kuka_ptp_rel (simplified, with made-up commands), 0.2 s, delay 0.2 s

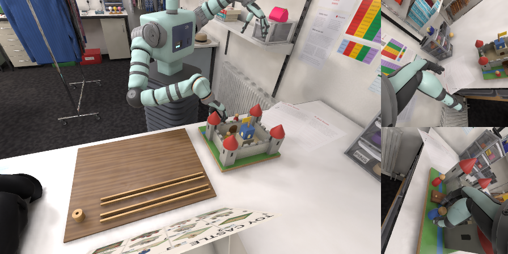R joints 22 46 -18 112 72 -88 38, 466 -246 1017, 0 0 -100, 91 41 0, 35, tips 13 15 104, 18 62 106, 4 63 105. L joints 126 42 -86 92 121 -96 106, 467 -6 1355, 0 0 -100, -100 0 0, 81, tips 13 10 103, 18 -89 104, 3 -90 105. Torso joints 380. Base. Camera 754 -908 1567, -42 63 -65, 82 58 4

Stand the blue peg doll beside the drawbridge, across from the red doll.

R: PTP_REL {A1 0.32, A2 5.17, A3 3.99, A4 4.19, A5 7.76, A6 -3.88, A7 3.42}
R: GRIP(40.8)
L: PTP_REL {A1 0.15, A2 -0.03, A3 0.01, A4 -0.03, A5 0.14, A6 -0.10, A7 0.05}
